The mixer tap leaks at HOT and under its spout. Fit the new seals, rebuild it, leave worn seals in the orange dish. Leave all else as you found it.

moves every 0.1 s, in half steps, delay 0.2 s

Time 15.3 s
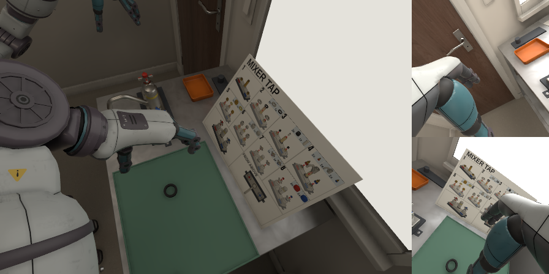C559 R477595292499600499591501541119t521486652i530630654m506630655e463579173 L419603437500600501409500458119t522514652i530370654m506370654e305618432

hold
B500501500
B500505500
B500509500
B500515500
B500519500
B500524500
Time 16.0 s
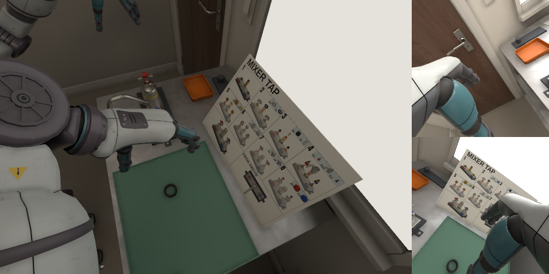C559 R477595293499600499591501541119t521486652i530630654m506630655e462579175 L418603438500600501409500458119t522514652i530370654m506370654e304618433

B500527500
B500531500
B500534500
B500537500
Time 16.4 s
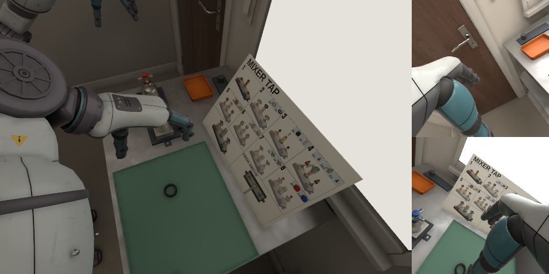C559 R472595303499600499591501541119t521486652i530630654m506630655e457579186 L414603448500600501409500458119t522514652i530370654m506370654e299618444

B500538500
B500540499
B500540499
B500540500
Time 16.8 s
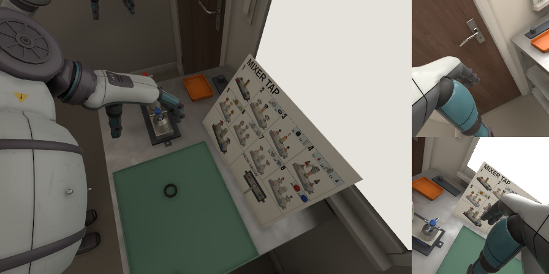C559 R467595315499600499591501541119t521486652i530630654m506630655e452579196 L409603460500600501409500458119t522514652i530370654m506370654e295618455

B500539500
B500538500
B500537500
B499534500
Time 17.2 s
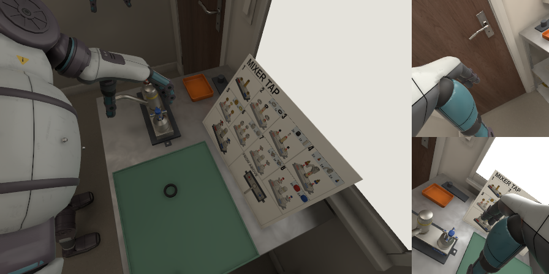C559 R460595330500600499591501541119t521486652i530630654m506630655e445579211 L402603475500600501409500458119t522514652i530370654m506370654e288618470

B499531500
B500528500
B500524500
B500519500
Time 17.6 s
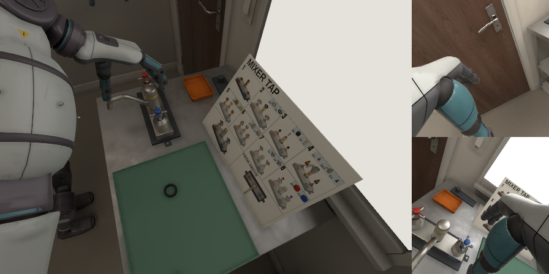C559 R454595343500600499591501541119t521486652i530630654m506630655e439579223 L396603487500600501409500459119t522514652i530370654m506370654e282618482

B500515500
B500510500
hold
hold
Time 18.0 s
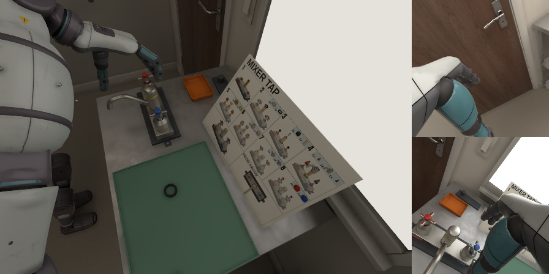C559 R451595351500600499591501541119t521486652i530630654m506630655e436579231 L392603495500600501409500458119t522514652i530370654m506370654e279618490

hold
E497500
E480501
E451503
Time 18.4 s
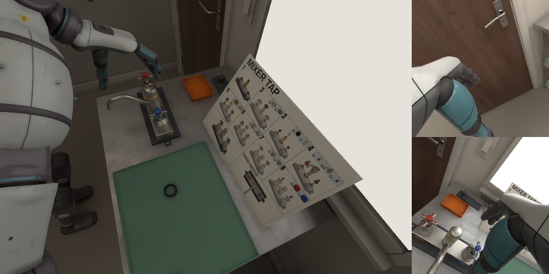C559 R451595351500600499591501541119t521486652i530630654m506630655e435579232 L392603496500600501409500459119t522514652i530370654m506370654e278618491

E415505
E383507
E360508
E350509
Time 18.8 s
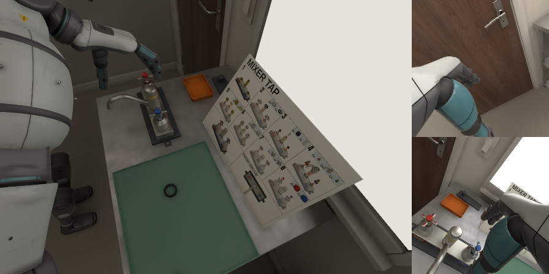C559 R450595351500600499591501541119t521486652i530630654m506630655e435579232 L392603496500600501409500458119t522514652i530370654m506370654e278618491

E352509
E367508
E394506
E430504
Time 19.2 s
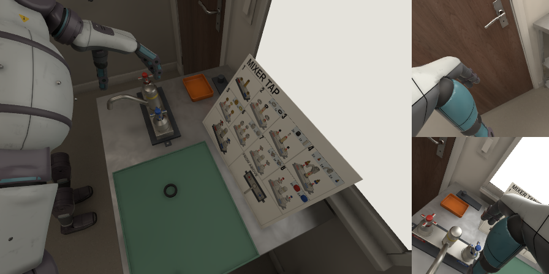C559 R450595351500600499591501541119t521486652i530630654m506630655e435579232 L392603496500600501409500458119t522514652i530370654m506370654e278618491

hold
hold
hold
hold
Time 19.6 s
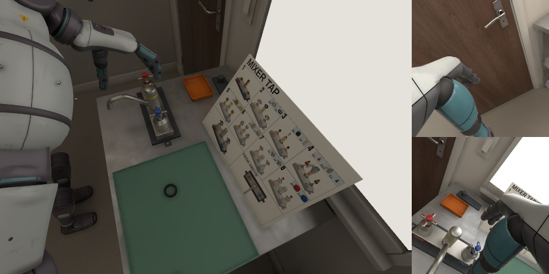C559 R450595351500600499591501541119t521486652i530630654m506630655e435579232 L392603496500600501409500458119t522514652i530370654m506370654e278618491

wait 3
Ri499500500m500497500
Ri497500500m500476497
Ri494500499m501442479
Ri493500499m502433450
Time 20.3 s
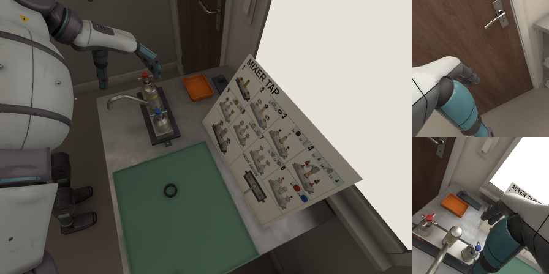C559 R450595351500600499591501541119t521486652i530630654m506630654e435579232 L392603496500600501409500458119t522514652i530370654m506370654e278618491

Rm502455446
Rm502483463
Rm501497486
Rm500499495
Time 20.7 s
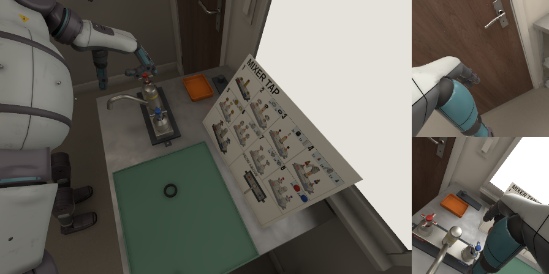C559 R450595351500600499591501541087t521486652i522629653m508557608e435579232 L392603496500600501409500458119t522514652i530370654m506370654e278618491

hold
Rm500500499
R500500502t500502501i500491502
R499502508500504500500t500505501i500488502
R499506516500512500500t500508501i500487501
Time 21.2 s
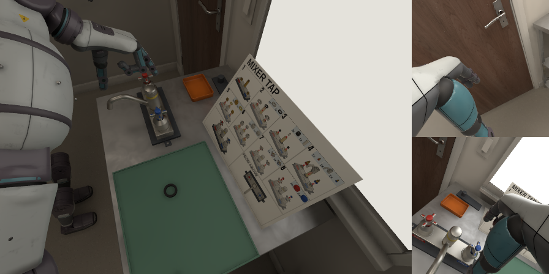C559 R450595351500600499591501541085t521486652i522629653m508554593e435579232 L392603496500600501409500458119t522514652i530370654m506370654e278618491

R497512533500522500500t500510501i500489500
R497516547500528500500t500511501i500490500e518482564
R497520557500534500500i500490500e516462574
R495520559500536500500i500489500e507436570
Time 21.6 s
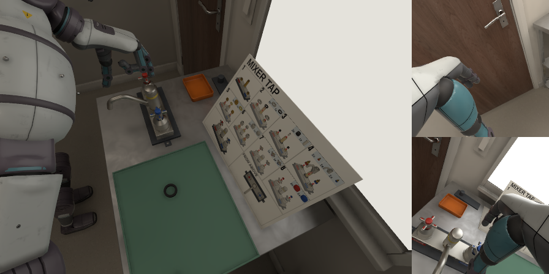C559 R450596356499600500595501531067t521495653i522612654m508554593e438578240 L392603496500600501409500458119t522514652i530370654m506370654e278618491

R493518560500538498500t500502498i500489500e500420577
R493518558500538498500t500506499i500489500e496422580
R495520559500538498500t500509499i500489500e496434588
R497520559500538500500t500510500i500496500e494442588
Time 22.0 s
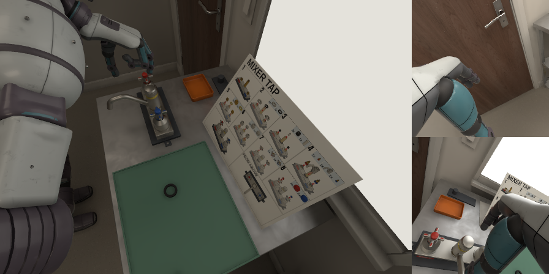C559 R449600366499600500600501510054t522502654i522600654m508554593e439568251 L392603496500600501409500458119t522514652i530370654m506370654e278618491

R497520559500538500500t500510500i500496500e494456592
R495518557500536498500t500511500i500497500e492462590
R494518552500532498500t500511500e486460581
R495514543500526498500t500506500i499500500e487468569
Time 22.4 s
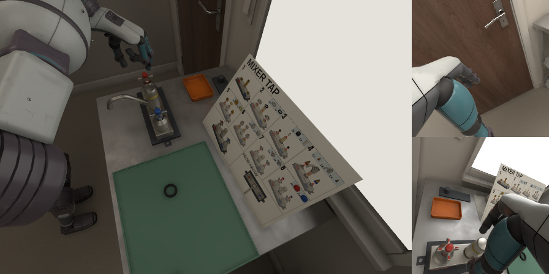C559 R449604379499600500598501479037t522515653i522591655m508554593e438554274 L392603496500600501409500458119t522514652i530370654m506370654e278618491

R499508531500520500500t500507499i501490498m500500499
R501506518502512500500t500499500i500499500m500500501
R501504508t500502500m500500501
Rt500503500i500499500m500501500
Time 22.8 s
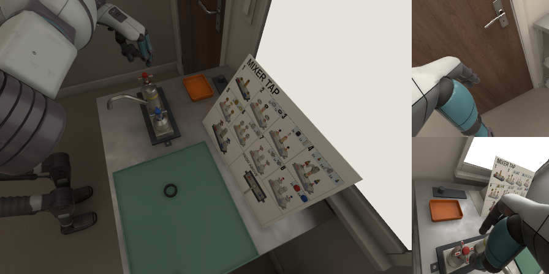C559 R448607387500600500593500462024t522525653i523584654m508554592e436551284 L392603496500600501409500458119t522514652i530370654m506370654e278618491

R498498500500500500500t501516497i502486497m500500497
Rt500501500i500502500m500500499
Rt499498501m500500501
hold
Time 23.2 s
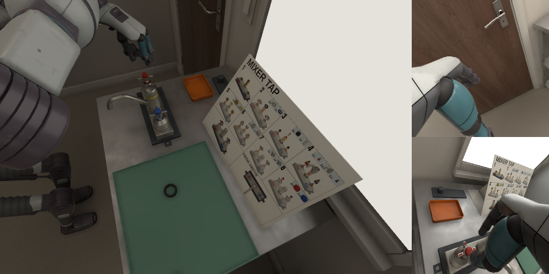C559 R448607388500600500592500461018t522530652i523582653m509555592e436551285 L392603496500600501409500459119t522514652i530370654m506370654e278618491

R500502500
R500510498500498500500
R500524498500496500500
R502546498500492500500
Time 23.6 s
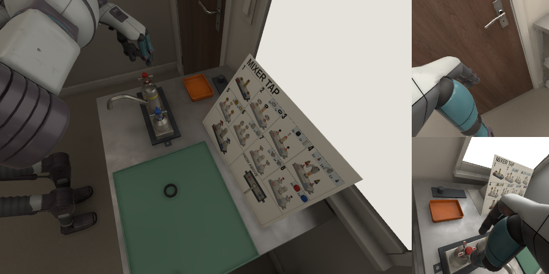C559 R448607388500600500592500461023t521528653i523588654m509555593e436551285 L392603496500600501409500458119t522514652i530370654m506370654e278618491

R502564498500488500500e511528492
R502568498e511528492
R500558498500496500500e510526496
R498542498e506518501
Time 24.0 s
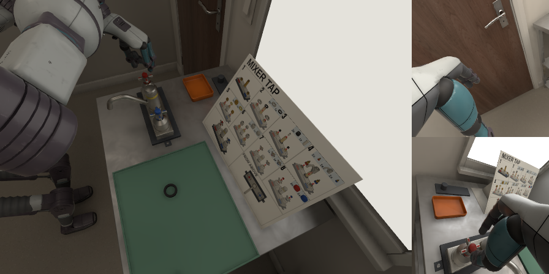C559 R448615388500600500594500466023t521528653i523588654m509555593e438555283 L392603496500600501409500458119t522514652i530370654m506370654e278618491

R500526500e504514501
R502510500e502506500
hold
R500500500
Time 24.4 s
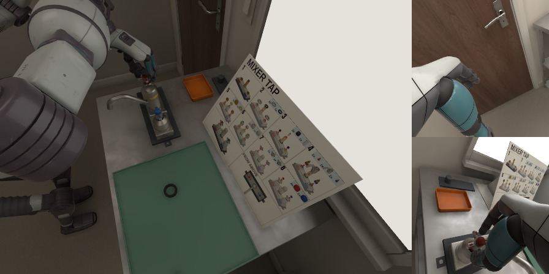C559 R448625388500600500595500468023t521528653i523588654m509555593e439559283 L392603496500600501409500458119t522514652i530370654m506370654e278619491

hold
hold
hold
Rt500503500
Rt500507500i500497500
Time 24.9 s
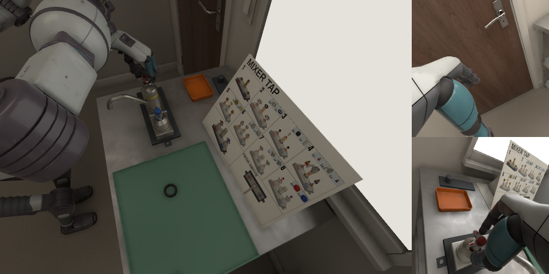C559 R448625387500600500595500468023t521528653i523588654m509555593e439559283 L392603496500600501409500458119t522514652i530370654m506370654e278618491

Rt500510500i500493501
Rt500511500i501490501
Rt500499500i501489500
Rt500503499i501497499
Rt501515495i502489495m500500497
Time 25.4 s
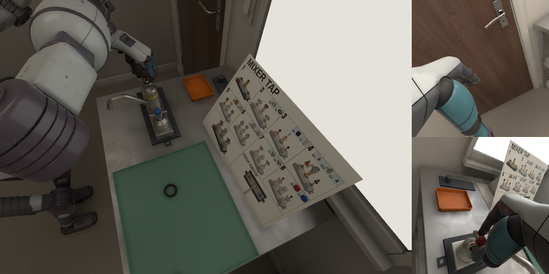C559 R447625388500600500595500468013t522535654i523582655m509555593e439559283 L392603496500600501409500458119t522514652i530370654m506370654e278618491

Rt502529490i504478491m500499496
Rt503535486i505471488
Rm500500496
Rt502533487i505471488m500500496
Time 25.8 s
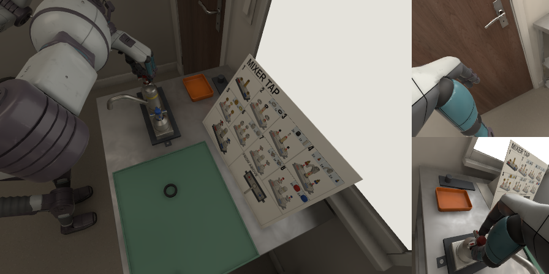C559 R447625387500600500595500468008t523537653i524577653m509555590e439559283 L392603496500600501409500458119t522514652i530370654m506370654e278618491

Rm500500496
Rm500500496
Rt499534487m500500496
R503494508
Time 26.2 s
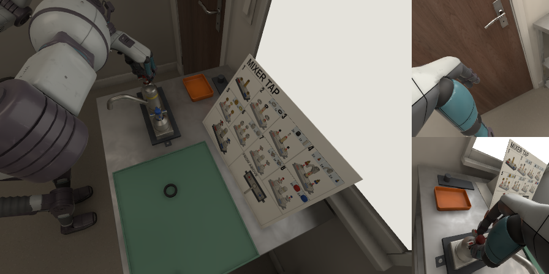C559 R447625386500600499594500467007t527538653i532576654m509554586e439559283 L392603495500600501409500459119t522514652i530370654m506370654e278618491

R500484502m500500497
R498466500
R498444500m500501498
R501438494t509523491i492478490m500501498e490470487
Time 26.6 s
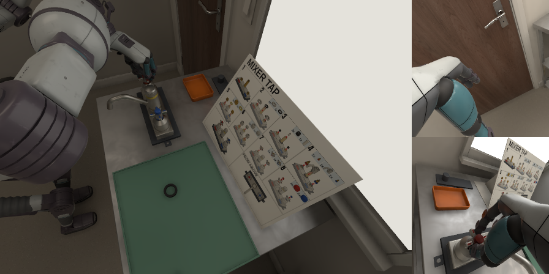C559 R447625386499600499594500466005t525539653i535575654m509554581e439559283 L392603496500600501409500459119t522514652i530370654m506370654e278618491

R508436485t512515495i490483493m500501497e489468479
R521446464t513512497i492484494m500501498e492476459
R537460440t511519495i498480493e494488436
R552478419500502500500t507524492i503477492m500500501e497500415
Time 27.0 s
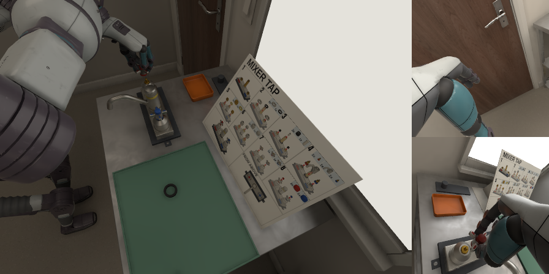C559 R447613385500600500595500468005t517541652i528577654m509555578e437554280 L392603496500600501409500458119t522514652i530370654m506370654e278618491

R558490408t504528490i505475490e497512405
R560500404500504500500t502531488i505471488e495516404
R559504402t502532487i504469486e491518402
R560506404500504500500e487518407
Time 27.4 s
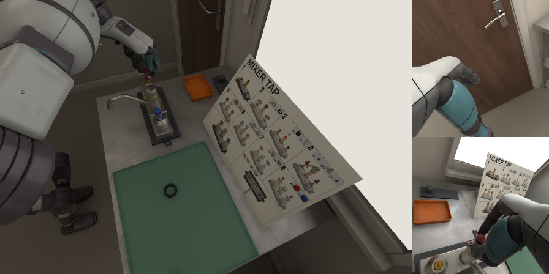C559 R457607370500600500594500467007t525539653i525577654m509556578e437553264 L392603496500600501409500459119t522514652i530370654m506370654e278618491

R560510404e486526409
R558518406e484530413
R558526406500502500500e483534418
R557538410500504498500e482534422
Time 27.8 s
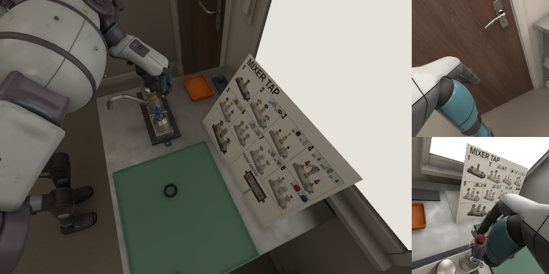C559 R470609348500600500594500465006t522540652i527577654m509556578e433559241 L392603496500600501409500458119t522514652i530370654m506370654e278619491

R551552415e483540430
R546566422500502500500e484544438
R545572428500502500500e485544446
R544578432500504500500e484540448
